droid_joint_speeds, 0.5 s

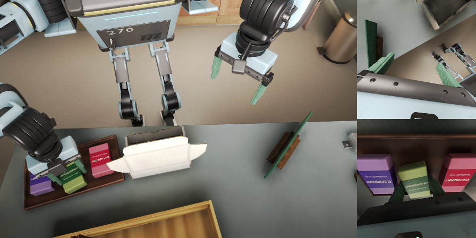R joints 130 46 -97 95 -92 79 -148, 592 -250 822, 16 5 -99, -31 95 0, 56. L joints 147 44 -88 95 110 -100 2, 525 219 1001, 2 -9 -100, -80 -60 4, 110. Torso joints 286. Base. Camera 870 4 1467, -51 10 -85, 22 98 -1

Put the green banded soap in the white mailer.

[0.16, 0.01, 0.00, 0.03, 0.11, 0.11, 0.01, 0.52, 0.00, 0.00, 0.00, 0.00, 0.00, 0.00, 0.00, 0.00, -0.002, 0.000, 0.000, 0.000]
